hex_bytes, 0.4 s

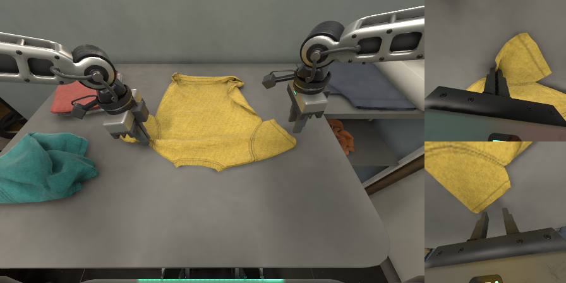R 228 354 333, 14 99 0, -1 0 100, 32. L -183 375 295, 13 99 0, 0 0 100, 3. Base. Head 0 53. Camera 1170, 0 79 61, 100 0 0

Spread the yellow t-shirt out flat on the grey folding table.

9F06AD7838048C380CC3F800800800800800800F32800800800800800
